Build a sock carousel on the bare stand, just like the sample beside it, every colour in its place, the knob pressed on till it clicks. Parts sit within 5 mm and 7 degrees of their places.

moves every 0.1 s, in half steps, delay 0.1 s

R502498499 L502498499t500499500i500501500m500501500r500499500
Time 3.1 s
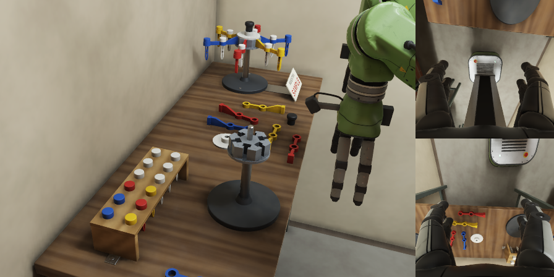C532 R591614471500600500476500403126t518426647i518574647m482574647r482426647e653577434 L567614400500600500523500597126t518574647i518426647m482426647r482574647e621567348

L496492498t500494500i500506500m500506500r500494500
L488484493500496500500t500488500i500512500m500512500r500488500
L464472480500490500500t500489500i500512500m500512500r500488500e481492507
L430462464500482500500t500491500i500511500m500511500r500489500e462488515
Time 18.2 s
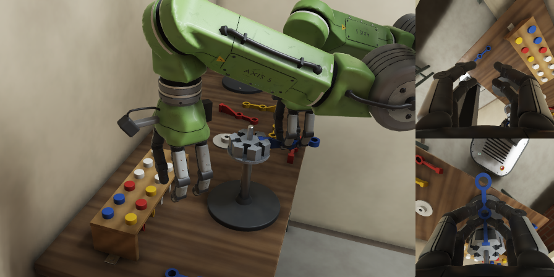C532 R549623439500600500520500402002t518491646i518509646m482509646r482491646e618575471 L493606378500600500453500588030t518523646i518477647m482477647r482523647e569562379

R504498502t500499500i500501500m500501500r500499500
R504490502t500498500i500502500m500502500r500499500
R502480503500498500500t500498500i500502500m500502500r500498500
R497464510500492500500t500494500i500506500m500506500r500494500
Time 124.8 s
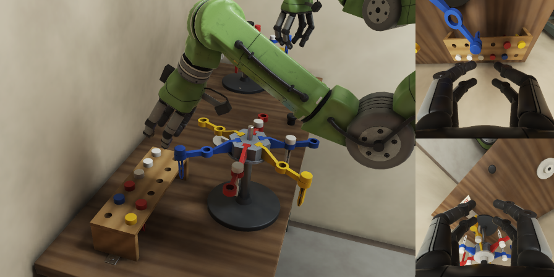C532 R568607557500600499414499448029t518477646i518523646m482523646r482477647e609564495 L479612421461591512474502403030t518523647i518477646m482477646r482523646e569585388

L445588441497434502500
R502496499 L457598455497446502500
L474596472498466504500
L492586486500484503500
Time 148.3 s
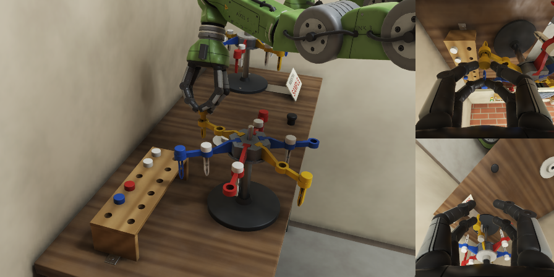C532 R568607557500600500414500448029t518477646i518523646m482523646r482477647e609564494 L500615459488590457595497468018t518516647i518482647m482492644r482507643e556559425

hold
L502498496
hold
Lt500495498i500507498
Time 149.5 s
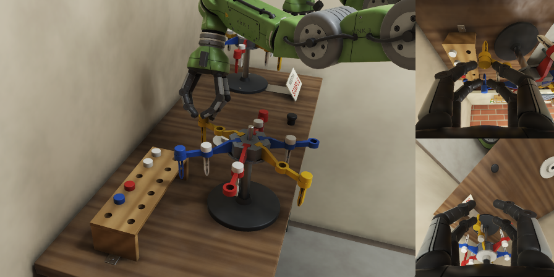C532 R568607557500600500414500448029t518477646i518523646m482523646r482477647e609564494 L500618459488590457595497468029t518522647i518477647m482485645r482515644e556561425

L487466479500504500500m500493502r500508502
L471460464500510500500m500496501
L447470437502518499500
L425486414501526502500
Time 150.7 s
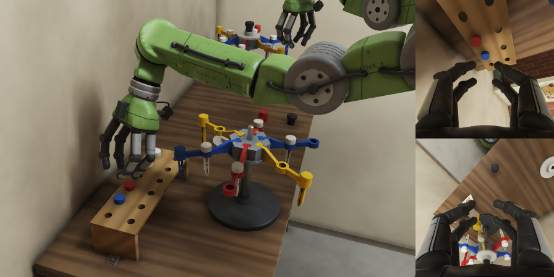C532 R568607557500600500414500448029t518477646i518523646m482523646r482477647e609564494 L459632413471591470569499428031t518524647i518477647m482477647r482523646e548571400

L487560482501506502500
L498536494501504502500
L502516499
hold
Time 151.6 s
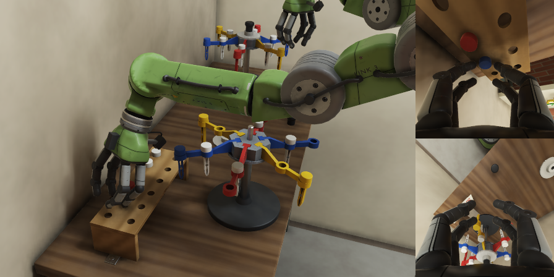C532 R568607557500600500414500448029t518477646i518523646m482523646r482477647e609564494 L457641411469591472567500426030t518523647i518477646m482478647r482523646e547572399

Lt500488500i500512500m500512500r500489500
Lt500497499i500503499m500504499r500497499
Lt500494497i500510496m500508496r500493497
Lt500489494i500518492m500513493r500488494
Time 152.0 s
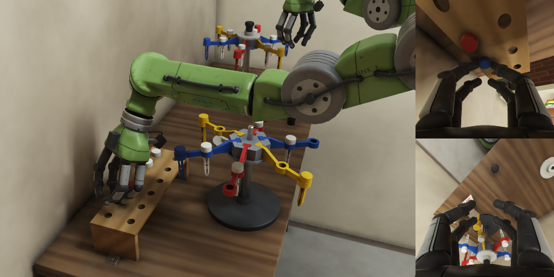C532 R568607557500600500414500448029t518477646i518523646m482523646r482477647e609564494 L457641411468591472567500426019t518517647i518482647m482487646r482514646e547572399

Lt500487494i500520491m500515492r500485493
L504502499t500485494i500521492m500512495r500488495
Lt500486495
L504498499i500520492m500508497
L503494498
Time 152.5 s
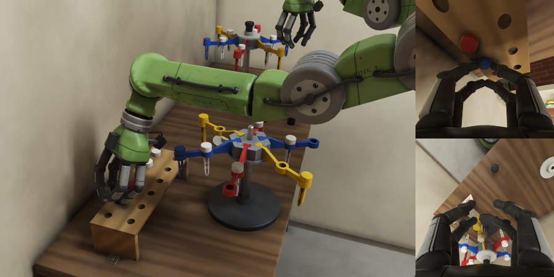C532 R568607557500600500414500448029t518477646i518523646m482523646r482477647e609564494 L457641411469591472567500426017t518516646i518483646m482495642r482507643e547572399

L503486498t500488495i500518493m500506497r500494497
L502462499t500492497i500511496m500500501r500500501
L502436499t500494498i500509497m500498501r500502501
L504412499t500493497i500511496m500499500r500501500
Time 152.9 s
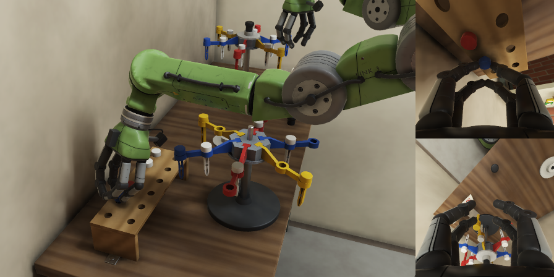C532 R568607557500600500414500448029t518477646i518523646m482523646r482477647e609564494 L457636411469591472567500426017t518516646i518483646m482494643r482508644e548572398

L510400497500502500500t500491497i500513496m500502499r500497499
L536394498500508500500t500489496i500515495m500505498r500495498
L563392498499516498500t500488495i500517494m500506497r500493497
L599394500499526498500t500487494i500519492m500508496r500492496
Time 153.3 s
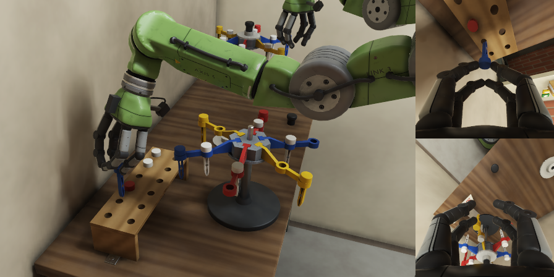C532 R568607557500600500414500448029t518477646i518523646m482523646r482477647e609564494 L462616411467591474564501423017t518516647i518483646m482494643r482507643e554570396

L626400502499532498500t500486494i500521491m500509495r500491495
L641418506499536498500m500509496
L641438511499538498500
L638466516498538497500
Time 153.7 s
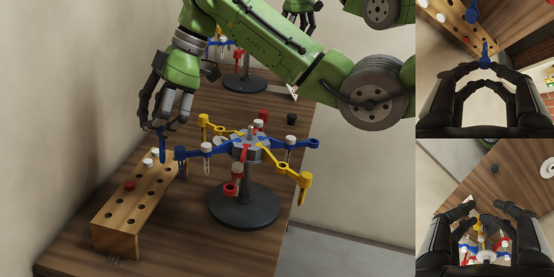C532 R568607557500600500414500448029t518477646i518523646m482523646r482477647e609564495 L487597413461590482544501410017t518516646i518483646m482495642r482507643e576571389

L635486523498538497500
L631498530498536497500
L632502538498538497500
L630502546500538497500e561490438
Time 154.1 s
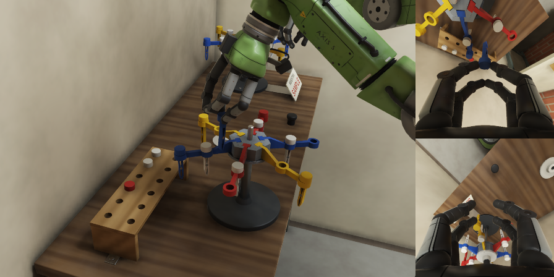C532 R568607557500600500414500448029t518477646i518523646m482523646r482477647e609564495 L514594419457590492518500402017t518516646i518483646m482495643r482507643e594572378

L629502552500538497500e540488439
L627502558500538497500
L623504564500538497500
L612502562500536497500
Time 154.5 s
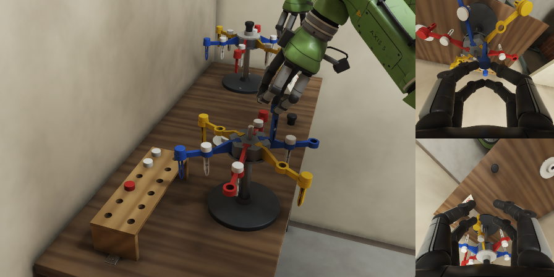C532 R568607557500600500414500448029t518477646i518523646m482523646r482477647e609564495 L540594431457590504491500400017t518516646i518483646m482495643r482507643e599571367

L596506556500532497500
L572516544500524497500
L550528531500516497500
L528532514
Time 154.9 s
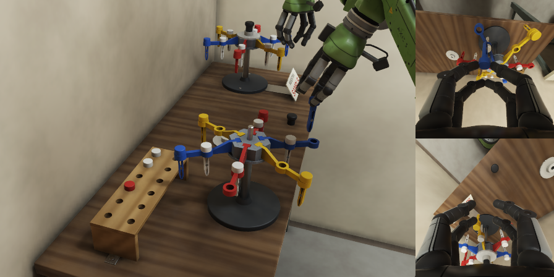C532 R568607557500600500414500448029t518477646i518523646m482523646r482477647e609564495 L557596442459590512472500404017t518516646i518483646m482495643r482507643e596572366

L514528505502504499500t501488495i499519492m500507497r500493497
L504516499t501492498i499513496m500501500r500499500
L503506498500502500500t500494498i499510497m500498501r500502501
Li499510497
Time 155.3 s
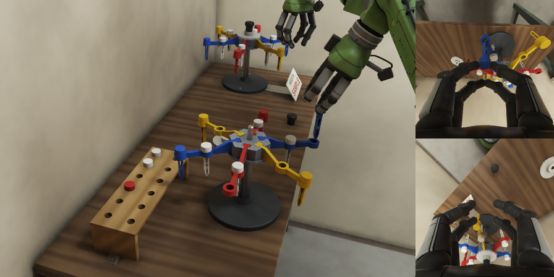C532 R568607557500600500414500448029t518477646i518523646m482523646r482477647e609564495 L559601443460591513470500405017t519516647i518483646m482494643r482507643e596573365

Li499510496
L502500499i499510497
hold
hold
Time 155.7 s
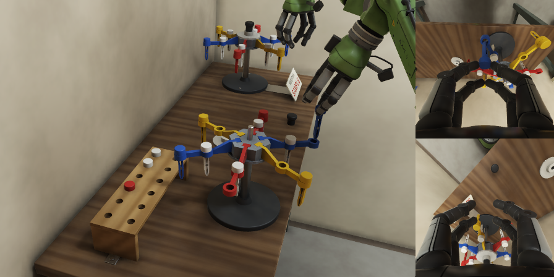C532 R568607557500600500414500448029t518477646i518523646m482523646r482477647e609564495 L559601443460591513469500405018t518517647i518483647m482493644r482509644e596574365

L503504498501496504500
L506508498499494508500
L504514499
L502520499500498503500
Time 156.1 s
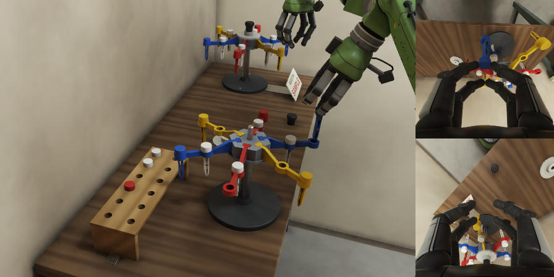C532 R568607557500600500414500448029t518477646i518523646m482523646r482477647e609564495 L560602443456589511472498404018t518516647i518483647m482493644r482509644e595574365

L499532498
L500544497
L500548497
L500546497
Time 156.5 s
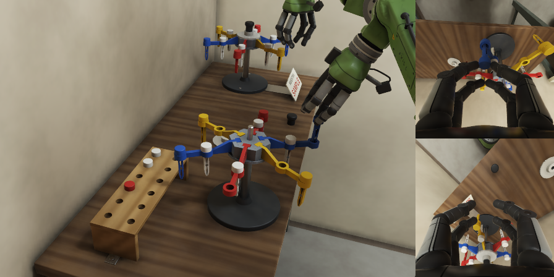C532 R568607557500600500414500448029t518477646i518523646m482523646r482477647e609564495 L559609443456589511472498404018t518516647i518483647m482493644r482509644e595577363

L499534498
L500522497
hold
hold
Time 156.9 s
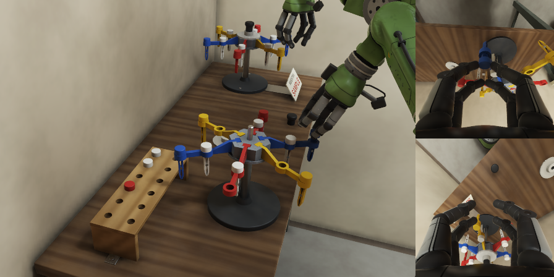C532 R568607557500600500414500448029t518477646i518523646m482523646r482477647e609564495 L559616443456589511472498404018t518516647i518483647m482493644r482509644e595579362

hold
L500500497
Lt500495498i499508497
L500506497t500498499i500503499
L502510499t500501500i500499500
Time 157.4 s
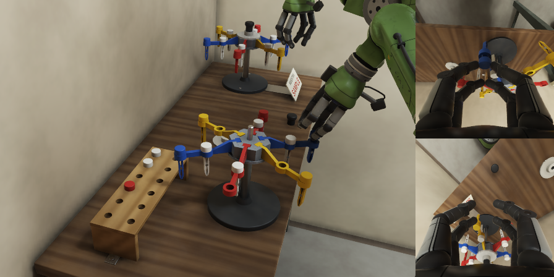C532 R568607557500600500414500448029t518477646i518523646m482523646r482477647e609564495 L559616443456589511472498404018t518517647i518483647m482493644r482509644e595579362

L502510499t500501500m500498500r500502500
L502508499t500502500i500498500m500497500r500503500
Lt500502500i500498500m500496500r500504500
Lt500505500i500494500m500491501r500508501
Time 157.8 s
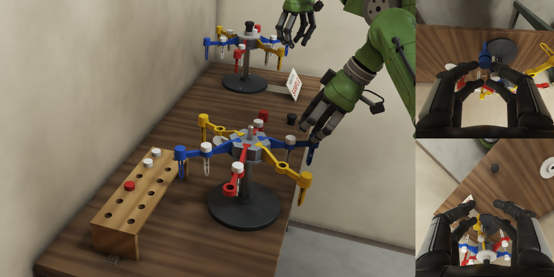C532 R568607557500600500414500448029t518477646i518523646m482523646r482477647e609564495 L559618443456589511472498404023t518519647i518480647m482491644r482511644e595580362

L500492497i500496500m500489502r500510502e499492498
L500482497m500489502r500509502e500490500
L491460494500496500500m500492502r500507502
L475444493500492500500
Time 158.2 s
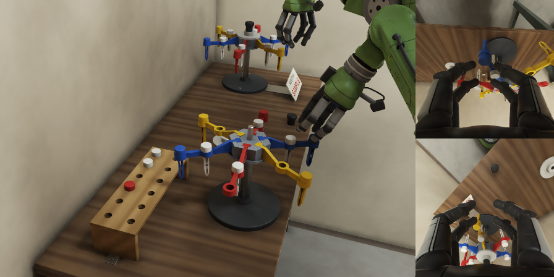C532 R568607557500600500414500448029t518477646i518523646m482523646r482477647e609563494 L558614443456589511473498404031t518523647i518476647m482479646r482521646e596578362

L442438488500482500500
L410444482500474500500
L386464477500466500500
L371484473500460500500m500499500
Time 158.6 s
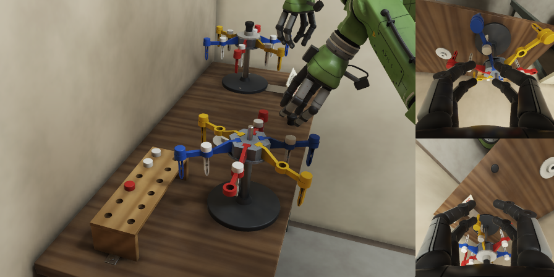C532 R568607557500600500414500448029t518477646i518523646m482523646r482477647e609563494 L542604440455589504489499401031t518523647i518476647m482477646r482523646e597576371

L364496473500458500500
L363498471500460500500
L363498471500460500500
L363500471501458502500
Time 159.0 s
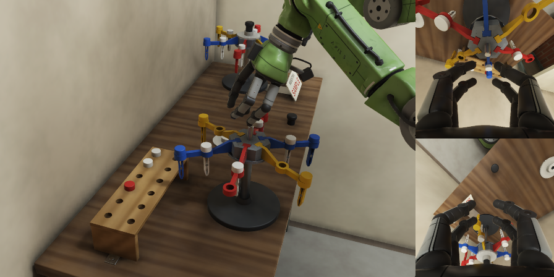C532 R568607557500600500414500448029t518477646i518523646m482523646r482477647e609563494 L514603434458590491518499402031t518523647i518476647m482477646r482523646e587576386

L363502471501458502500
L364508470501460502500
Re500502500 L364528470501460502500e406478544
L366550472501460502500
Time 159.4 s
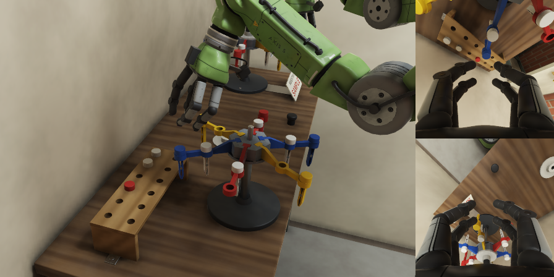C532 R568607557500600500414500448029t518477646i518523646m482523646r482477647e609563494 L486606428463591480546499411031t518523647i518476647m482476646r482523646e569573397

L374574473501462502500
L389592477502468503500
L421602483502478503500
L452600488504486502500
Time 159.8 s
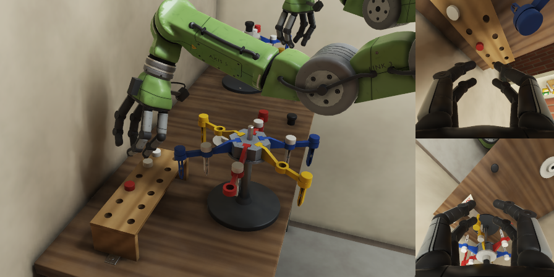C532 R568607557500600500414500448029t518477646i518523646m482523646r482477647e609563494 L463624423469591471565498424031t518523647i518476647m482476646r482523646e550570403

R503498498 L480592493
L496578498
L503554500
L503530500502500503500
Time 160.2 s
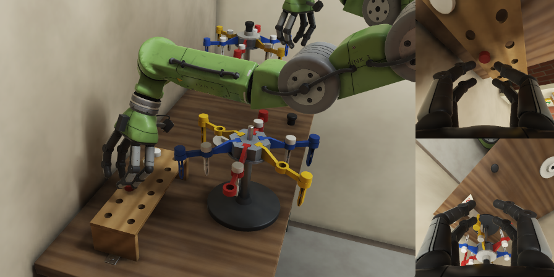C532 R568607557500600500414500448029t518477646i518523646m482523646r482477647e609563494 L460640422470591471567499426031t518523647i518476647m482476646r482523646e547571404

L502514499
hold
hold
Li500499500
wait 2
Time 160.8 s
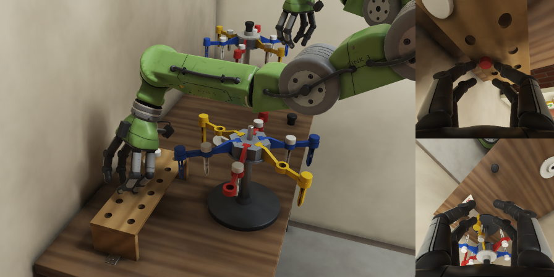C532 R568607557500600500414500448029t518477646i518523646m482523646r482477647e609563494 L460641422469591472567500426030t518523647i518477646m482476646r482523646e547571404

L504504499t500494500i500505500m500505500r500495500
Lt500488500i500511500m500511500r500489500
Lt500487499i500512500m500511500r500488500
L503504498t501496499i500504499m500504499r500496499
Lt501493496i500511495m500508496r500492496
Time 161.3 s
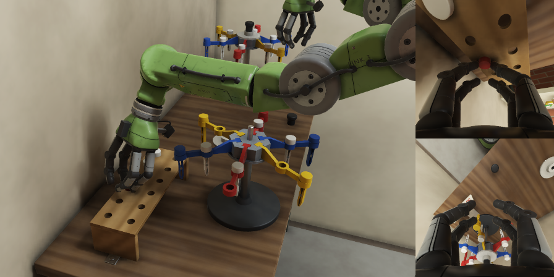C532 R568607557500600500414500448029t518477646i518523646m482523646r482477647e609563494 L460641422469591472567500426018t518516648i518482647m482486646r482513646e547571404

Lt500488494i500518492m500513493r500487493
Lt500487494i500520491m500514493r500486493
Lt500485494i500520492m500511495r500489495
L503502498m500508497r500492497
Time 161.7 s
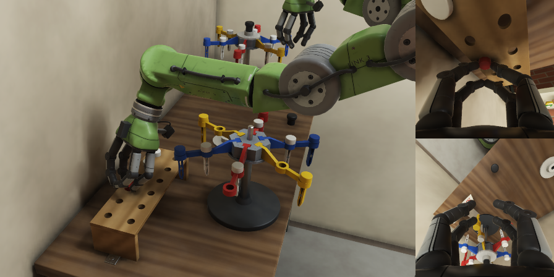C532 R568607557500600500414500448029t518477646i518523646m482523646r482477647e609563494 L460641422469591472567500426017t518516646i518483646m482494642r482505642e547571404

L503500498
L503494498
L503486498t500488496i500517494m500505498r500495498
L502460499t500493498i500511497m500500501r500500501
L503434498t500494498i500509497m500498501r500502501
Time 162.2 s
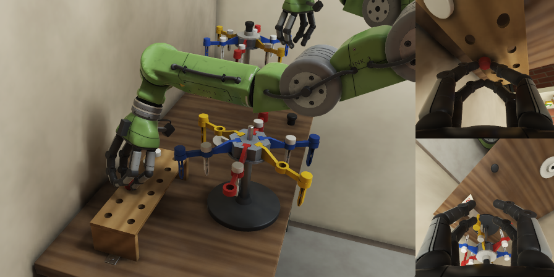C532 R568607557500600500414500448029t518477646i518523646m482523646r482477647e609563494 L460638422469591472567500426017t518516647i518483646m482493643r482506643e548572403

L508410497t500493497i500511496m500499500r500501500
L519398489t500491497i500513496m500502499r500498499
L544392475t500490496i500515495m500505498r500496498
L573392461t500488495i500517493m500506497r500494497
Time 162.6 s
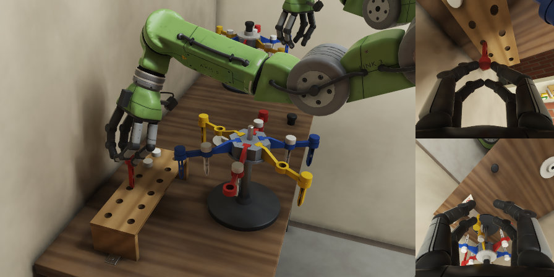C532 R568607557500600500414500448029t518477646i518523646m482523646r482477647e609563494 L464618420468591472567501426017t518516647i518483646m482493643r482506643e552571401

L603400447t500487495i500519493m500507497r500493497
L620412440t500486494i500520491m500509496r500491495
L628440434r500491496
L626464435
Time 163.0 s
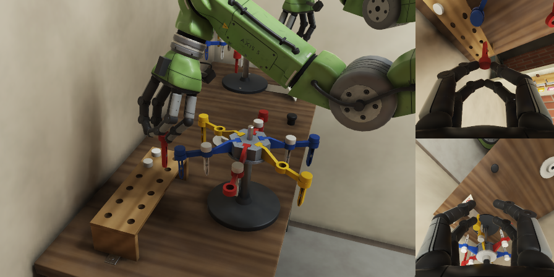C532 R568607557500600500414500448029t518477646i518523646m482523646r482477647e609563494 L487600409467591473567502426017t518516646i518483646m482494642r482506643e570573391

L617486439r500492496
L603496447
L579502459
L555504470
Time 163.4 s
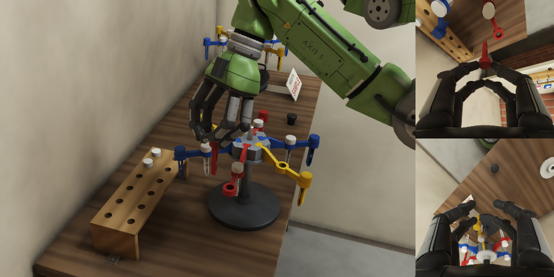C532 R568607557500600500414500448029t518477646i518523646m482523646r482477647e609563495 L508598399468591473567501426017t518516646i518483646m482494642r482506643e589574381

L530510483
L514516492
Lt500490496i501514495m500502499r500497499
L503506498t500494498i501509497m500497501r500502501
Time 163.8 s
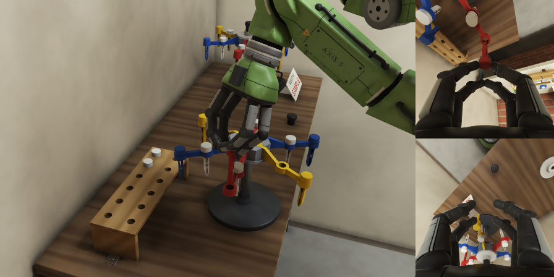C532 R568607557500600500414500448029t518477646i518523646m482523646r482477647e609563495 L512601397469591472567500426017t518516647i518483646m482494643r482506643e593575379

hold
hold
hold
hold
L498502494504498499500
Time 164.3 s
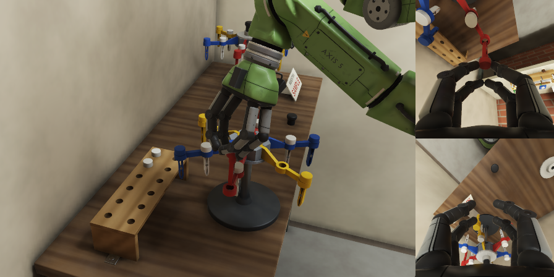C532 R568607557500600500414500448029t518477646i518523646m482523646r482477647e609563495 L512601397469591472567500426018t518517647i518483646m482491643r482507643e593575379

L499508491506494498500
L499514491506494498500
L502522496
L502534499
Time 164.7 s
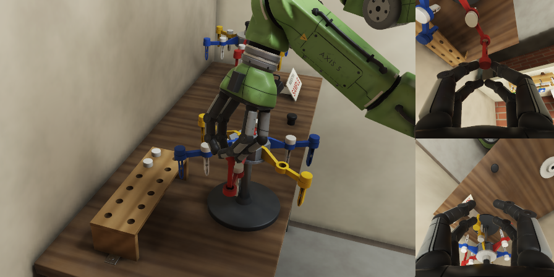C532 R568607557500600500414500448029t518477646i518523646m482523646r482477647e609563495 L512603396471592474570502428018t518517647i518483646m482491643r482507643e593577379

L503546500
L503548500
L503544500
L502532499
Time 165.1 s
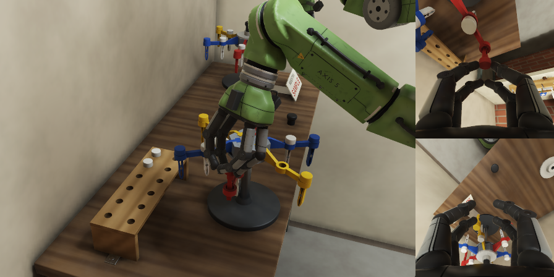C532 R568607557500600500414500448029t518477646i518523646m482523646r482477647e609563495 L512612396471592474570502428018t518517647i518483646m482491643r482507643e595581378

L502522499
L502510499
hold
hold
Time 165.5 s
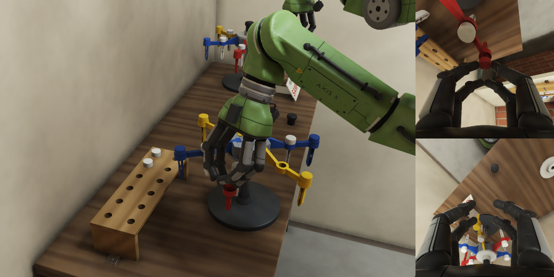C532 R568607557500600500414500448029t518477646i518523646m482523646r482477647e609563495 L512616396471592474570502428018t518517647i518483646m482491643r482507643e595582378

L503506498t500494498i501507498
L502510499t500498499i500502499
L502510499t500501500i500499500
L502506499t500502500i500499500m500498500r500502500
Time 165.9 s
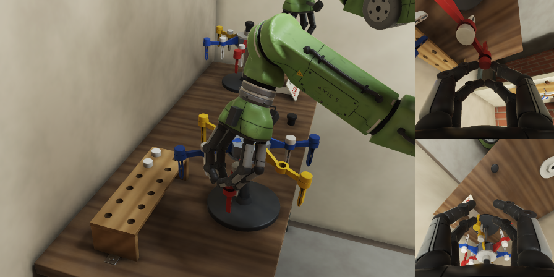C532 R568607557500600500414500448029t518477646i518523646m482523646r482477647e609563495 L512618396471592474570502428020t518517647i518482647m482491643r482507643e595582378

L502504499t500502500i500499500m500497500r500503500
Lt500502500i500498500m500496500r500504500
L502492499t500505500i500495500m500493501r500509501
L500480500m500491502r500511502
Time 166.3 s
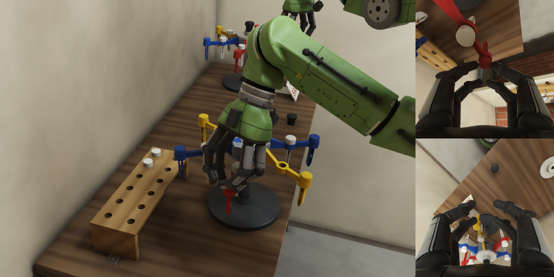C532 R568607557500600500414500448029t518477646i518523646m482523646r482477647e609563495 L512618397471592474570502428025t518521647i518480647m482487644r482512644e595582378

L493462508500504500500i500497500m500491503r500510503
L479450523498508501500m500493502r500507502
L455460550498518501500r500504501
L429478576498526501500
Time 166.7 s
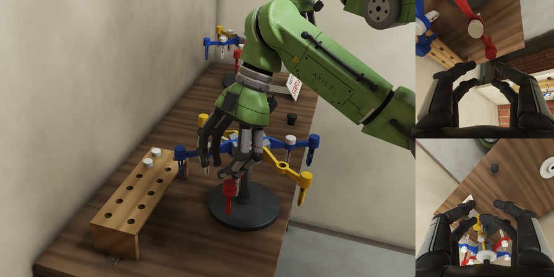C532 R568607557500600500414500448029t518477646i518523646m482523646r482477647e609563495 L507610402469592475565502424031t518524647i518477647m482478646r482522646e589580381

L412492594498530501500m500498501
L407498603498534501500
L405504607498536501500m500499500r500501500
L405512607501536502500
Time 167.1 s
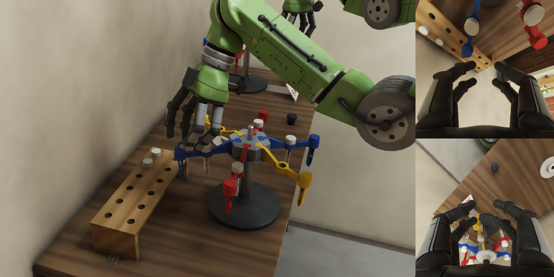C532 R568607557500600500414500448029t518477646i518523646m482523646r482477647e609564494 L488610422464591481546499411031t518524647i518477647m482476647r482523646e571577394

L408534602502534503500
L414560595502534503500
L431586575502528503500
L452600553502520503500
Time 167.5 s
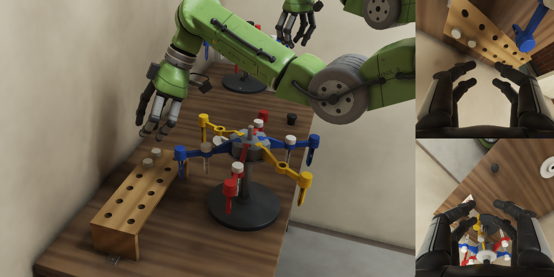C532 R568607557500600500414500448029t518477646i518523646m482523646r482477647e609564494 L470621442461591488526498403031t518524647i518477647m482476646r482524646e557574405

L477600527
L491588509
L502566499
L502542496502502503500
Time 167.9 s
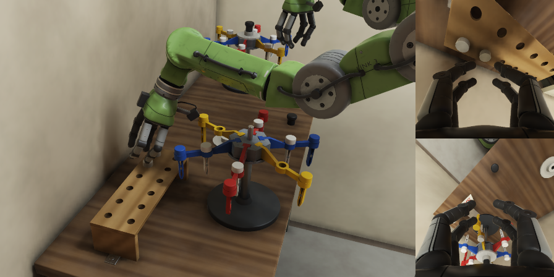C532 R568607557500600500414500448029t518477646i518523646m482523646r482477647e609563494 L466639446460591490522499402031t518524647i518477647m482477646r482524646e554575407

L503520498
hold
hold
L502504496
